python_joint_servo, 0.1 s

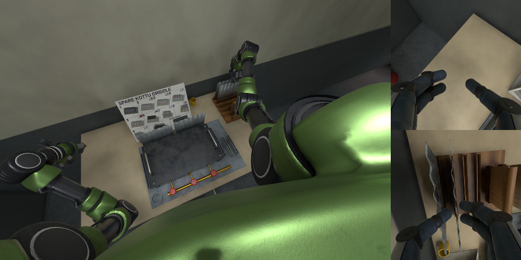R joints 32 51 54 18 -75 148, 686 -570 207, -10 0 -100, -100 1 10, 12, tips 0 -15 145, 12 14 146, -12 13 147. L joints 32 7 131 37 -108 104, 482 413 258, 32 30 -90, 57 -82 -8, 30, tips 0 24 145, 12 -23 147, -12 -22 147. Torso joints 657. Base. Camera 95 -26 845, 44 -19 -88, -39 -92 0
right.servo_j([0.562, 0.883, 0.935, 0.318, -1.303, 2.583])
right.gripper.move(0.012)
right.move_thumb(0.000, -0.015, 0.145)
right.move_index(0.012, 0.014, 0.146)
right.move_middle(-0.012, 0.013, 0.147)
left.servo_j([0.566, 0.129, 2.293, 0.653, -1.892, 1.812])
left.gripper.move(0.030)
left.move_thumb(0.000, 0.024, 0.145)
left.move_index(0.012, -0.023, 0.147)
left.move_middle(-0.012, -0.022, 0.147)
torso.move(0.657)
base.move(0.000, 0.000, 0.000)

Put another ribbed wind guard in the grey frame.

right.servo_j([0.565, 0.865, 0.904, 0.327, -1.255, 2.563])
right.gripper.move(0.004)
right.move_thumb(0.000, -0.011, 0.145)
right.move_index(0.012, 0.009, 0.146)
right.move_middle(-0.012, 0.008, 0.147)
left.move_thumb(0.000, 0.023, 0.146)
left.move_middle(-0.012, -0.022, 0.146)
